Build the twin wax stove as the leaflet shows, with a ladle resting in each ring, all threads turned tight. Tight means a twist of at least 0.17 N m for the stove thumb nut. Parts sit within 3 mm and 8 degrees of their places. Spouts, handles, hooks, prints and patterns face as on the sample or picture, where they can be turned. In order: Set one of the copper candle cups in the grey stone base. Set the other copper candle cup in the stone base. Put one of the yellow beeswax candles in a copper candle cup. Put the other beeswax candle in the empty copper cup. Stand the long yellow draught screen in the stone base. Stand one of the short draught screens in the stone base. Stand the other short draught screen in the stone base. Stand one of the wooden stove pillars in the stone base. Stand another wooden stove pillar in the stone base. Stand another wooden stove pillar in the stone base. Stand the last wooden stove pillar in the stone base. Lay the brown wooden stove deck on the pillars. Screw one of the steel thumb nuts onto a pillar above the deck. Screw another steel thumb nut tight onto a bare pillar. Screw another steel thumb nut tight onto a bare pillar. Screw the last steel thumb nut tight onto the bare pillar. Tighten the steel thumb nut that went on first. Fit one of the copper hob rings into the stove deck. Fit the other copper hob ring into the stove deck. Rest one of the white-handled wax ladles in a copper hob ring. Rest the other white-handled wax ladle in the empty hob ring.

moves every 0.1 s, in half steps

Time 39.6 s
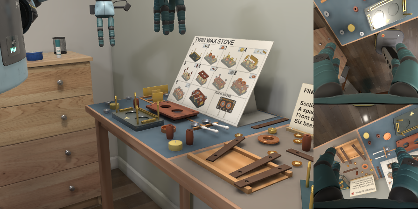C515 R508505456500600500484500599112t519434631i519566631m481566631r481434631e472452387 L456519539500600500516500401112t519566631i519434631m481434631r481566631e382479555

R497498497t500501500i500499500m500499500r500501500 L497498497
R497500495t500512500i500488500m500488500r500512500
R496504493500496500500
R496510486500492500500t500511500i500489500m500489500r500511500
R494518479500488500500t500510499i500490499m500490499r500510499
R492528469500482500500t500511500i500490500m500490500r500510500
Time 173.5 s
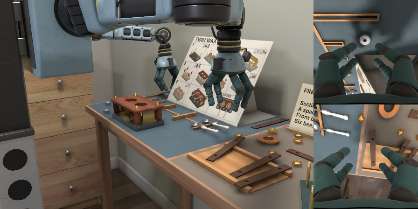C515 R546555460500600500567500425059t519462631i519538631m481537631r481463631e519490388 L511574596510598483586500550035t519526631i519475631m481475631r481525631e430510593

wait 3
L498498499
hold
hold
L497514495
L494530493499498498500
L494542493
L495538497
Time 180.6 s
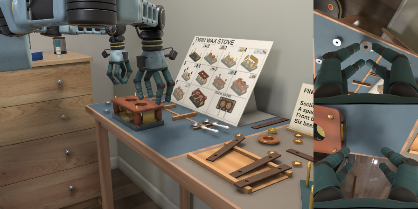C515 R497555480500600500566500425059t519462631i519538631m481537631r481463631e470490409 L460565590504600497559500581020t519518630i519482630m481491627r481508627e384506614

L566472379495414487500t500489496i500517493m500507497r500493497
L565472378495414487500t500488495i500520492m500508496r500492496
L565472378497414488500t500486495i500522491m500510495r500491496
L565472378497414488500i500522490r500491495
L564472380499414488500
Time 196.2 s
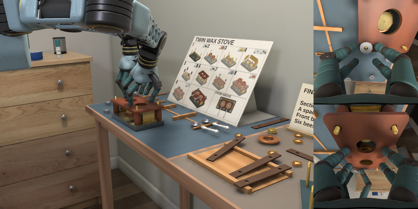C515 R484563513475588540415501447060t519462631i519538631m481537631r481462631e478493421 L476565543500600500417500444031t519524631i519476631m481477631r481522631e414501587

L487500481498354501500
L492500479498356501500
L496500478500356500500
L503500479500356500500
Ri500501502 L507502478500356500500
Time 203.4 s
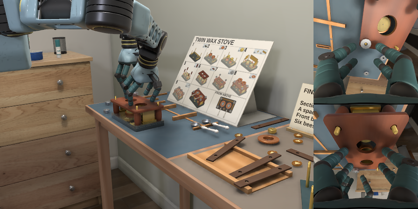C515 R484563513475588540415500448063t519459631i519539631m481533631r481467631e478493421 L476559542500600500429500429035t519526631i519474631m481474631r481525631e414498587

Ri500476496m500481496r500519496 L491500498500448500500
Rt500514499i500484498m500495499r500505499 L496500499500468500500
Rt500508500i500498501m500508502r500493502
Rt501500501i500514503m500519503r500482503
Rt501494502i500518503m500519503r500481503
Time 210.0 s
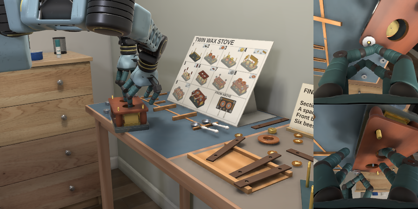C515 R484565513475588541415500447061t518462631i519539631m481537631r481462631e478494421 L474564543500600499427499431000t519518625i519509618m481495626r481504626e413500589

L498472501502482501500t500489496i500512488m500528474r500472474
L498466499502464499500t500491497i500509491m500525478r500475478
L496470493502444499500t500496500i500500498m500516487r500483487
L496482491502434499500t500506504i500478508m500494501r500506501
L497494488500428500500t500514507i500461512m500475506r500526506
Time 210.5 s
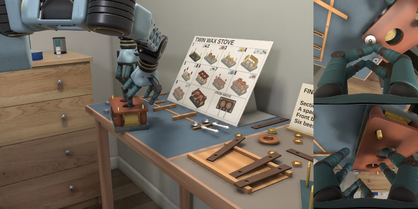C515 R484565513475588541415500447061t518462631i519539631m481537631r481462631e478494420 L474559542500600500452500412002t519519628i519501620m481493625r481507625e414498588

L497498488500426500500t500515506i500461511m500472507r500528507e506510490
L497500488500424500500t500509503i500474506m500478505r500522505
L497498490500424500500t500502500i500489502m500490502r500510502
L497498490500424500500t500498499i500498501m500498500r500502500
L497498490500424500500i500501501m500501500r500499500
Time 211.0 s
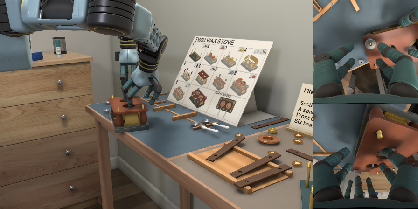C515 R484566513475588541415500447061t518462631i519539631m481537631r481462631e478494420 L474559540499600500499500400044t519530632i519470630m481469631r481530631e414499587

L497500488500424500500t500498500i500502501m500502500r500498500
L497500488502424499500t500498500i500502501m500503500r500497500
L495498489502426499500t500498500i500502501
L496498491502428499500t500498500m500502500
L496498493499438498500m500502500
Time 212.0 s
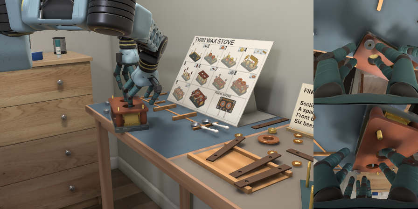C515 R484566513475588541415500447061t518462631i519539631m481537631r481462631e478494420 L474558536499600500569501428036t519526632i519474631m481474631r481526631e415499585

Li500501500
hold
hold
hold
L494498500
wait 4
L498512492500498500500
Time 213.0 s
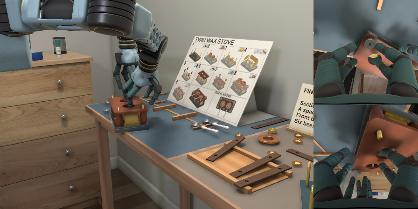C515 R484566513475588541415500447061t518462631i519539631m481537631r481462631e478494420 L474558536499600500569500427036t519526632i519474631m481474631r481525631e415499585

L500524485499496498500
L500536485
L499538490
L497528497
hold
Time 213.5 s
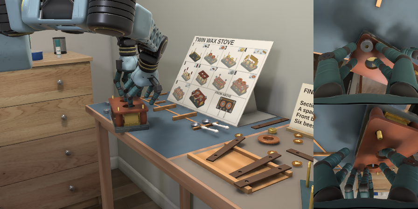C515 R484566513475588541415500447061t518462631i519539631m481537631r481462631e478494420 L474565534500600500570500429036t519526632i519474631m481474631r481525631e416502583

hold
Lt500494500i500505500m500504500r500495500
hold
Lm500504500
Lt500494499i500505500m500504500r500495500
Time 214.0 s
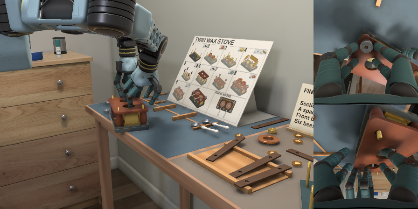C515 R484566513475588541415500447061t518462631i519539631m481537631r481462631e478494421 L474565534500600500570500429028t519522631i519478631m481477631r481522631e416502583

Lt500494499i500505500m500504500r500495500
Lt500494500i500505500m500504500
Lt500499500i500505500m500504500r500495500
Li500501500m500504500r500495500
Lt500500499i500500499m500504500
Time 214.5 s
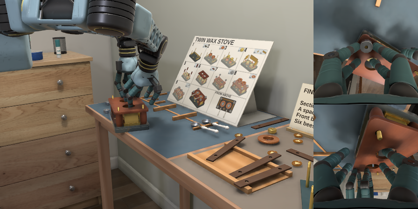C515 R484566513475588541415500447061t518462631i519539631m481537631r481462631e478494421 L474565534501600500570500429021t519520632i519482631m481483631r481515631e416502584

Lm500504500r500495500
Li500499500m500504500r500495500
L498500501m500504500
Lm500499500r500495500
Lt500489496i500517493m500515493r500484492
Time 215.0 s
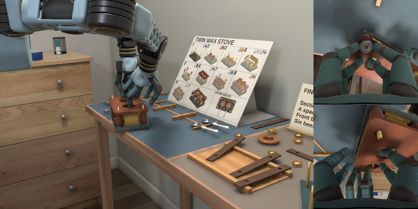C515 R484566513475588541415500447061t518462631i519539631m481537631r481462631e478494421 L474565534500600500570500429023t519520631i519481631m481487631r481511631e416502583

Lt500481492i500529486m500526486r500474484
Lt500481492m500526486r500476485
Lt500480492i500528486m500523487r500479486
L497498503500508500500t500480491i500529485m500523486r500478486
L495498503500518500500t500479491i500530484m500524485r500477485
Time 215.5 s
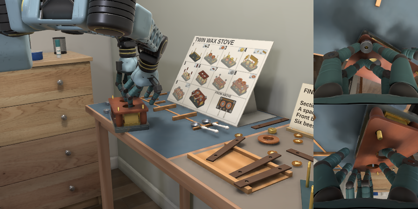C515 R484566513475588541415500447061t518462631i519539631m481537631r481462631e478494421 L474565534500600500569500428018t519518630i519484630m481493628r481503628e416503583

L493498506500530500500t500478490i500531483m500525484r500477484
L493498506500536500500i500532482m500526483r500476483
L493498506500536500500t500477489i500533481m500527482r500475482
L493498506500532500500t500476489i500534480m500528481r500474481
L495498503500522500500t500476488i500534479m500528480r500473480
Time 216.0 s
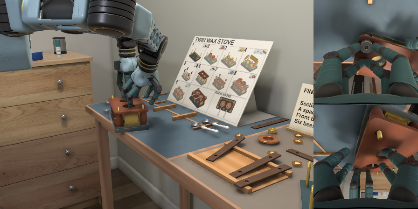C515 R484566513475588541415500447061t518462631i519539631m481537631r481462631e478494421 L474565535500600500550500413018t519518630i519484630m481493628r481503628e415502584

Lt500475488i500535478m500529479r500472479
Lt500474487i500536477m500530478r500471477
Li500537476m500531477
Lt500473486i500538475m500532476r500470475
Li500539474m500532475r500469475
Lt500485494i500522490m500518490r500483489
Lt499500500i500499500m500499500r500500501
Lt500502500i500498500m500498500r500502500
Lt500504500i500496500m500496500r500504500
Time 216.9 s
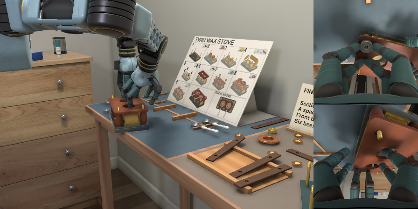C515 R484566513475588541415500447061t518462631i519539631m481537631r481462631e478494421 L474565535500600500547500412022t519520630i519482631m481491629r481505629e415502584

Lt500506500i500494500m500490501r500512501
Lt500507500i500494500m500489501r500515501
Lt500503501i500496501m500489502r500515502
Lt500499501
Lm500495501r500506501
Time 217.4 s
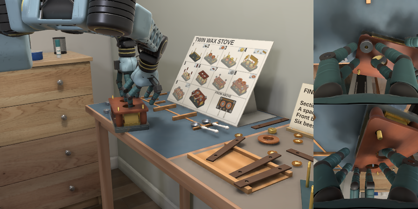C515 R484566513475588541415500447061t518462631i519539631m481537631r481462631e478494421 L474565535500600500547500412033t519525631i519476631m481479631r481521630e415502584

hold
hold
L500500500500478500500t499499500
L503498495500450500500
L508498492500412500500
L513498488500382500500t500499500
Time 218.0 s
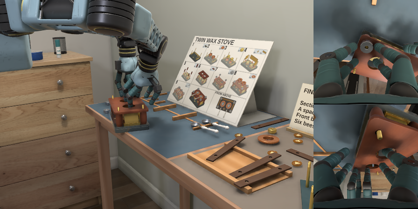C515 R484566513475588541415500447061t518462631i519539631m481537631r481462631e478494421 L474565534500600500566500425031t518523631i519476631m481477631r481523631e416502583

L516498490500362500500
L518498491500354500500t501500500
L520498497500352500500
L521500501500352500500
L519500508502352499500
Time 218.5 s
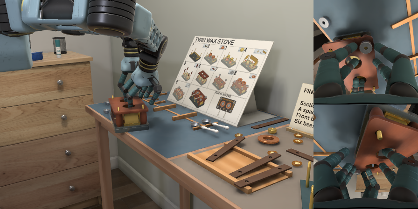C515 R484566513475588541415500447061t518462631i519539631m481537631r481462631e478494421 L479565533499600500599501517031t519523631i519476631m481477631r481523631e418503579

L518500512502356499500
L513500511502376499500
L509500510499404498500t500495500i500506500m500504500r500496500
L502500508499442498500
Lt500495500m500504500r500496500
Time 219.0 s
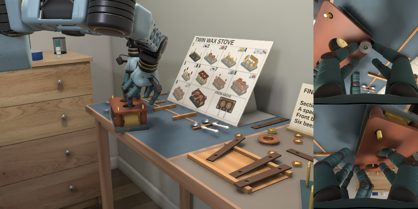C515 R484566513475588541415500447061t518462631i519539631m481537631r481462631e478494421 L482565535500600500554500584025t519520631i519479631m481479631r481521631e418504577

Lt500495500i500506500m500504500r500496500
L498502501500498500500t499500500i500506500m500504501r500496501
L498502501i500501499m500504500r500496500
Lt500497499i500503499m500501500r500499500
Lt500490497i500511496m500509497r500492497
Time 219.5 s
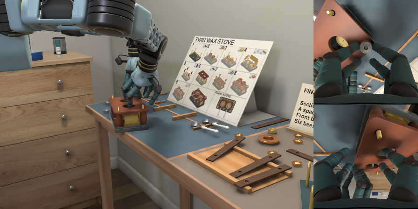C515 R484566513475588541415500447061t518462631i519539631m481537631r481462631e478494421 L482565535500600500551501586022t518519632i519481632m481484631r481516631e418504577

Lt500485494i500520492m500517492r500483492
Lt500482492i500526488m500522489r500479489
L496500501500504500500t500483493m500516492r500484492
L495500497500522500500
L493500496499546498500i500526489
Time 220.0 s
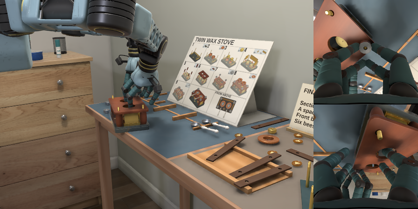C515 R484566513475588541415500447061t518462631i519539631m481537631r481462631e478494421 L482565535499600500552501586018t518516630i519482631m481494627r481506626e418504577

L487500491499580498500
L483500490499608498500
L479500491502628499500
L476500494500634500500
L475500498500636500500
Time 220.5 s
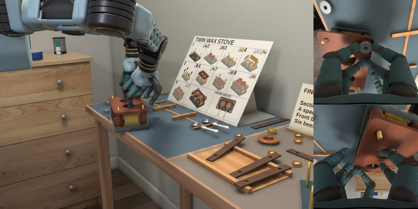C515 R484566513475588541415500447061t518462631i519539631m481537631r481462631e478494421 L479565533500600500596500527018t518517631i519482631m481494627r481506627e418503579

L474500503500636500500
L475500507499638498500
L478500510499638498500
L481500513500638500500
L482500517500638500500
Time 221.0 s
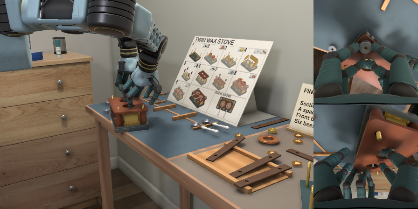C515 R484566513475588541415500447061t518462631i519539631m481537631r481462631e478494421 L475565533500600500582500442018t519517631i519482631m481494627r481506627e416502583

L487500520500638500500
L489500521498638501500
L493500522500636500500
L498500523500636500500
Ri500499500 L502500522500638500500
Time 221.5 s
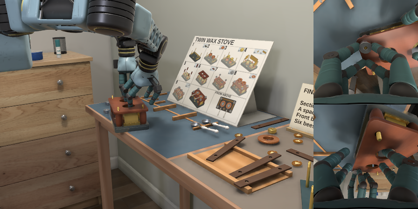C515 R484566513475588541415500447061t518462631i519539631m481537631r481462631e478494421 L473565538500600500487500401019t519517631i519482631m481494627r481506627e414501586

L506500521500634500500
Ri500499501 L506502517500616500500
Ri500498501 L504500514500590500500
L501500510500554500500
Ri500501500 Li499521490
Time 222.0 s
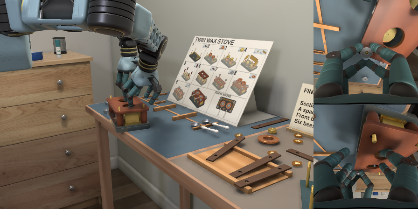C515 R484565514475588541415500448057t518462631i519535632m481537631r481462631e478494421 L475565540500600500422500437010t519515630i519489630m481494627r481506627e414500587

Lt499485494i499517492
Ri500504500
hold
Ri500505499
Ri500506499 Lt499487495m500510495
Li500515492r500490495
Ri500507500 Lt500493498i500508497m500505498r500495498
Ri500507500 Lt501500500i500499500m500501500r500501500
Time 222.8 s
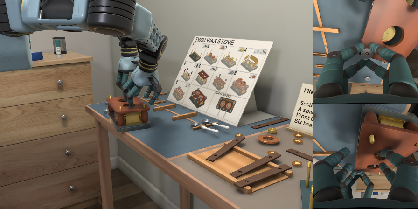C515 R484566514475588541415500448057t518462631i519535631m481537631r481462631e478494421 L475565541500600499420500440008t519514630i519490629m481494627r481506627e414500587

Ri500508500 Lt500502500i500497500m500498500r500502500
Lt500504500i500496500m500496500r500504500
Ri500508500 Lt499509500i500488501m500488502r500511502
Lt499511500i500487501m500486503r500514503
Lt498511500i500490501m500486503r500513503
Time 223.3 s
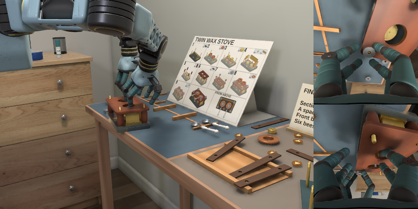C515 R484566514475588541415500448061t518462631i519539631m481537631r481462631e478494421 L475565541500600500420500440030t519524630i519478631m481483629r481517629e414500587

Ri500506500 Lt498509500m500490502r500510502
Li500498500
Lt500503501m500496501r500504501
Ri500503500 L498492501
Ri500502500 L498476501t500500501
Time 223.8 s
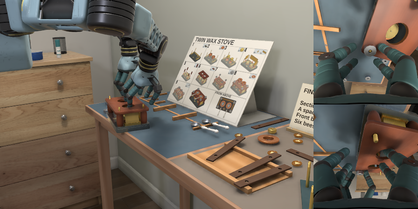C515 R484566513475588541415500447063t518462631i519541631m481537631r481462631e478494421 L475565541500600500420500440040t518531631i519475631m481475631r481525631e414500587

Ri500501500 L498464501500492500500t500497500
L501458502500474500500t500495500
R497500505i500500499 L502466506500452500500
R497502513i500499500 L504480509500432500500t501497500
R499504521 L504492509500418500500
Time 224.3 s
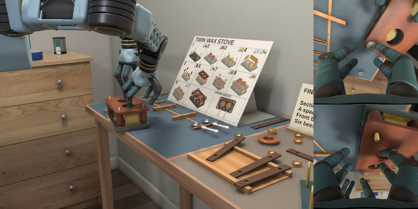C515 R484566514475588541415500447063t518462631i519541631m481537631r481462631e478494421 L476558542500600500440500420035t518526631i519475631m481475631r481525631e414497588

R507502525i500498500 L505498511500412500500
R514500523i500498500 L504500509500420500500
R522500519i500498500 L502498508500434500500
R522500515i500498500 L501498504500454500500
R526498514i500495500
